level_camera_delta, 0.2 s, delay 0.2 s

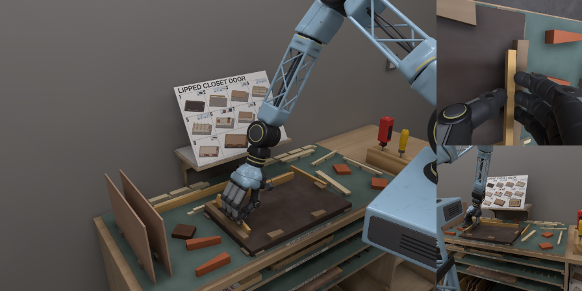R 37 677 981, -32 92 -22, -79 -38 -48, 6, tips 0 -14 175, 30 15 178, 0 16 177, -30 15 178. Base. Camera 1610, -2 40 92, 100 5 0

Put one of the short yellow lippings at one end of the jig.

R494508496500500500503t500497501i500500501m500501499r500501499 B500500500
